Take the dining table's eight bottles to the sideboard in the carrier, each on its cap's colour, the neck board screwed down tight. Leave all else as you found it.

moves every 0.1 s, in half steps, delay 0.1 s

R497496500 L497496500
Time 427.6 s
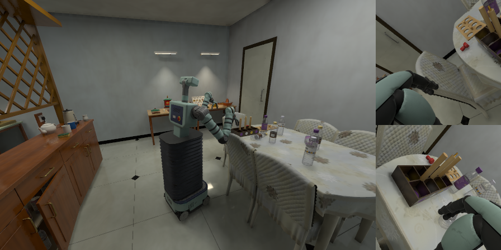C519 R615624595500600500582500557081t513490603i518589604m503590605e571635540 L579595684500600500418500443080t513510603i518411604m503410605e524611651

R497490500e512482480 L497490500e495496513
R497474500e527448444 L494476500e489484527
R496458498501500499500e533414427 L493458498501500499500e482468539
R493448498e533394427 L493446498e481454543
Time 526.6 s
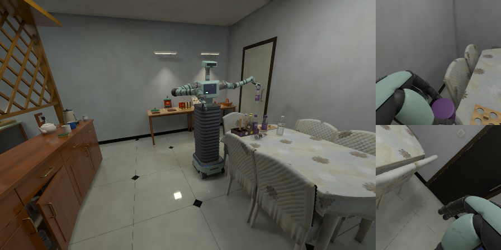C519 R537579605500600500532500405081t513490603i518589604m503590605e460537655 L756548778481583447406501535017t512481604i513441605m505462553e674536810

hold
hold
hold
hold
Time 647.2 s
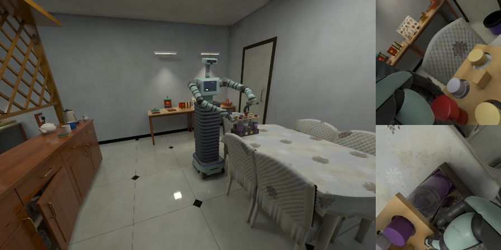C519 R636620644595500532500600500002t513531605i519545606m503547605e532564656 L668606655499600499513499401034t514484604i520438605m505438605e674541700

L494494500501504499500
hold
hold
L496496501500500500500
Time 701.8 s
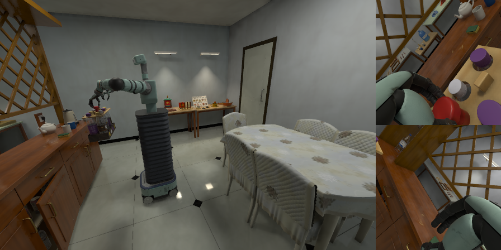C519 R255548660481596478436471429026t513520605i517558605m503559605e314533747 L294551552500600500599500515031t513483604i519439605m505439605e374506506

B510499500
B510499500
B511500500
B511500500
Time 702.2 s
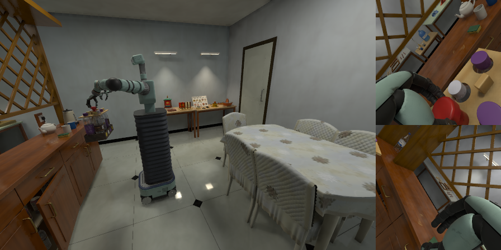C519 R249548658481596478436471429026t513520605i517558605m503559605e308533746 L289552550501600500599499515031t513483604i519439605m505439605e368506504

B510500500
B510500500
B510499500
B510499500
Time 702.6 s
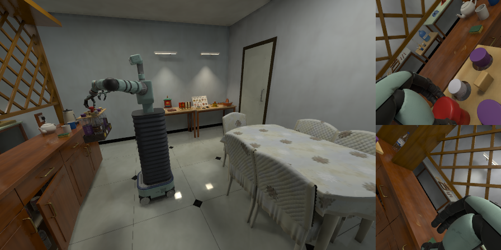C519 R246548657481596478436471429026t513520605i517558605m503559605e305533745 L285551549500600500599500515031t513483604i519439605m505439605e365506503

Lt504458480i498521494 B510500500
B509500500
B508500500
B508500500
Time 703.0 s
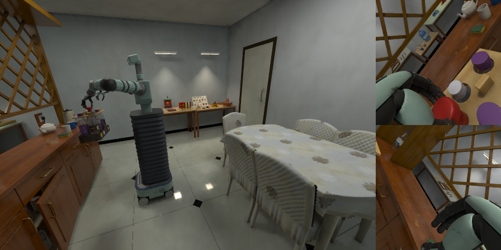C519 R241548656481596478436471429026t513520605i517558605m503559605e301533744 L281552548501600500599499515031t512483604i519439605m505439605e361506502

B508500500
B507499500
B505499500
B504500500
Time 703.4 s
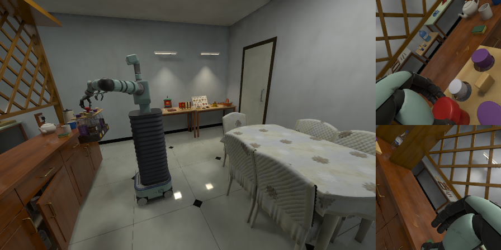C519 R239548655481596478436471429026t513520605i517558605m503559605e298533743 L278552547500600500599499515031t512483604i519439605m505439605e358506501

B504500500
B503500500
B502500500
hold
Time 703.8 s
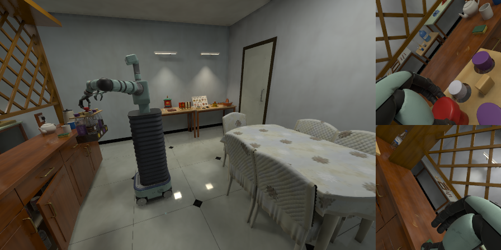C519 R237548654481596478436471429026t513520605i517558605m503559605e296533742 L277552547501600500599499515031t512483604i519439605m505439605e356506501

hold
hold
B501500500
hold
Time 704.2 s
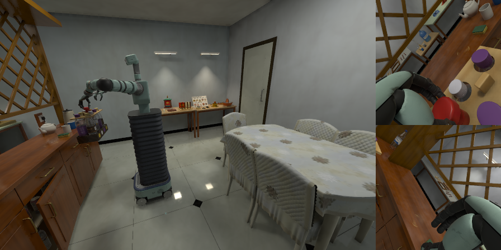C519 R237548654481596478436471429026t513520605i517558605m503559605e296533742 L277551547500600500599500515031t512483604i519439605m505439605e356506500

B502500500
hold
B502500500
B503500500
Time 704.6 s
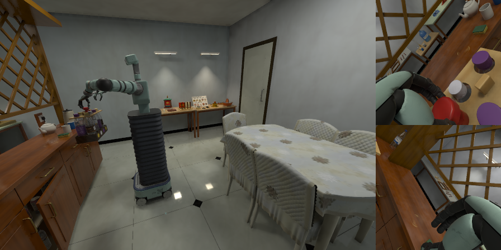C519 R236548654481596478436471429026t513520605i517558605m503559605e295533742 L276552546501600500599499515031t512483604i519439605m505439605e355506500

B503500500
B503500500
B503500500
B504500500
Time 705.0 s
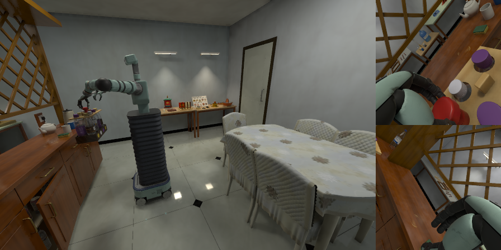C519 R235548654481596478436471429026t513520605i517558605m503559605e294533741 L275551546501600500599499515031t512483604i519439605m505439605e354506500

B504500500
B504500500
B504499500
B505499500
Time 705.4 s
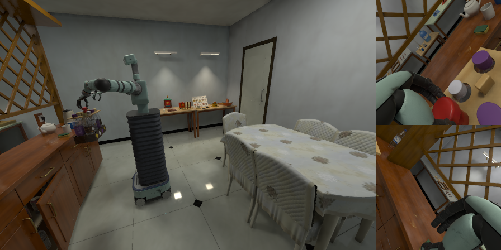C519 R233548653481596478436471429026t513520605i517558605m503559605e292533741 L273552545501600500599499515031t512483604i519439605m505439605e353506499

B505500500
B505500500
B505500500
B505500500
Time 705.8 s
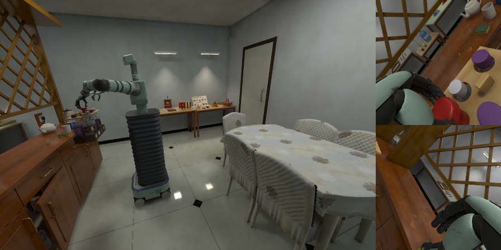C519 R231548653481596478436471429026t513520605i517558605m503559605e290533740 L270551545501600500599499515031t512483604i519439605m505439605e350506499

B505500500
B505500500
B506500500
B506500500
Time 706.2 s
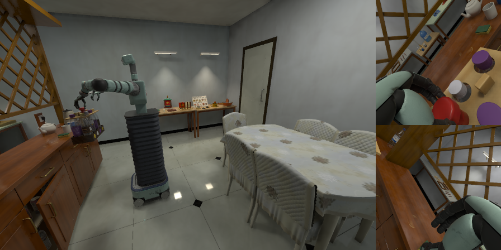C519 R229548652481596478436471429026t513520605i517558605m503559605e288533740 L269552544501600500599499515031t512483604i519439605m505439605e348506498

B505500500
B505500500
B505499500
B505499500
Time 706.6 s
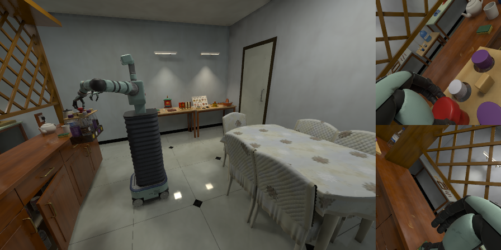C519 R227548651481596478436471429026t513520605i517558605m503559605e286533739 L266552543501600500599499515031t512483604i519439605m505439605e346506497

B505500500
B505500500
B505500500
B505500500
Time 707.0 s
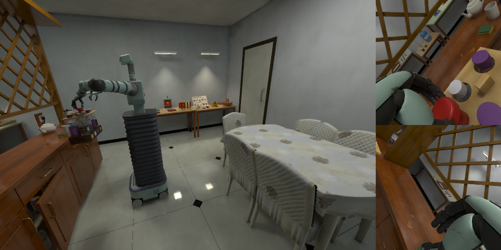C519 R225548651481596478436471429026t513520605i517558605m503559605e284533738 L264551543501600500599499515031t512483604i519439605m505439605e344506497

B504500500
B504500500
B504500500
B504500500
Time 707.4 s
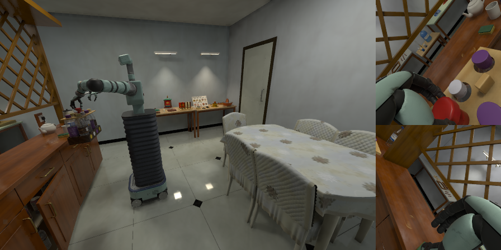C519 R222548650481596478436471429026t513520605i517558605m503559605e281533738 L262552542500600500599500515031t512483604i519439605m505439605e341506496

B503500500
B503500500
hold
B502500500
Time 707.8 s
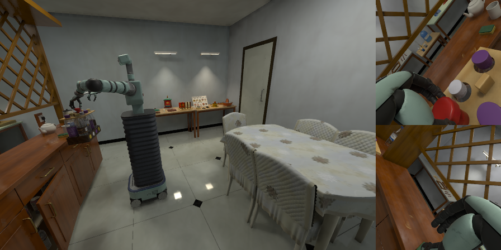C519 R221548650481596478436471429026t513520605i517558605m503559605e280533737 L261552542501600500599499515031t512483604i519439605m505439605e340506496

B502500500
B502500500
hold
B501500500
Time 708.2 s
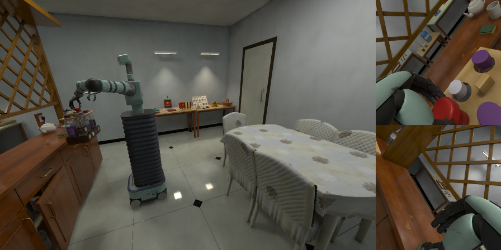C519 R221548649481596478436471429026t513520605i517558605m503559605e280533737 L260551542501600500599499515031t512483604i519439605m505439605e340506495

hold
hold
B505499500
B515499500
